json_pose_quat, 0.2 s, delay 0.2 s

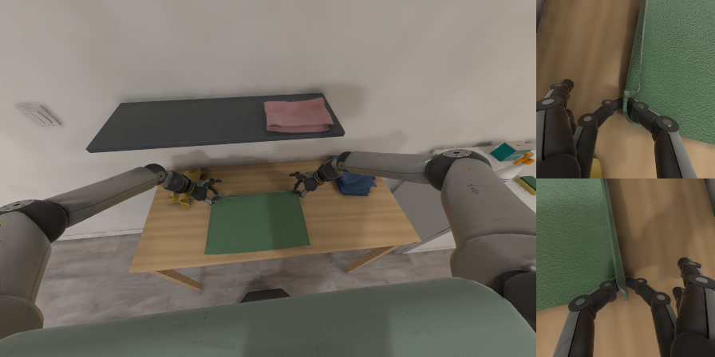R 614 -198 30, 21 49 -85, 98 -12 18, 0, tips 0 -11 145, 23 78 145, 0 3 147, -23 77 145. L 613 190 31, 20 -49 -85, -98 -10 -17, 0, tips 0 7 145, 23 -78 145, 0 -7 148, -23 -86 142. Base. Head -6 52. Camera 131 -8 765, 61 -6 -79, -10 -99 0
{"right": {"position": [0.614, -0.198, 0.030], "rotation": [0.110, -0.703, -0.656, -0.254], "gripper": 0.000, "thumb": [0.000, -0.011, 0.145], "index": [0.023, 0.078, 0.145], "middle": [0.000, 0.003, 0.147], "ring": [-0.023, 0.077, 0.145]}, "left": {"position": [0.613, 0.190, 0.031], "rotation": [0.114, 0.697, -0.662, 0.251], "gripper": 0.000, "thumb": [0.000, 0.007, 0.145], "index": [0.023, -0.078, 0.145], "middle": [0.000, -0.007, 0.148], "ring": [-0.023, -0.086, 0.142]}, "base": [0.000, 0.000, 0.000], "head": [-0.105, 0.908]}

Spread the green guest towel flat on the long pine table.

{"right": {"position": [0.626, -0.201, 0.037], "rotation": [0.088, -0.707, -0.648, -0.271], "gripper": 0.029, "thumb": [0.000, -0.033, 0.145], "index": [0.023, 0.097, 0.134], "middle": [0.000, 0.030, 0.147], "ring": [-0.023, 0.097, 0.133]}, "left": {"position": [0.625, 0.193, 0.038], "rotation": [0.095, 0.699, -0.657, 0.267], "gripper": 0.028, "thumb": [0.000, 0.030, 0.145], "index": [0.023, -0.101, 0.131], "middle": [0.000, -0.031, 0.147], "ring": [-0.023, -0.103, 0.128]}, "head": [-0.103, 0.906]}
